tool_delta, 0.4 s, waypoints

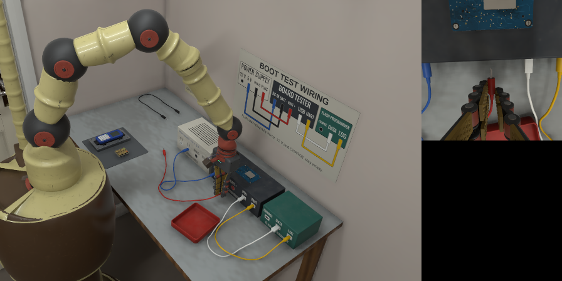R 117 1007 1064, 0 100 0, 63 0 -78, 10. Base. Camera 1065, 5 59 80, 100 -8 0

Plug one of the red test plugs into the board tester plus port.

R501500502500500500490 B500500500
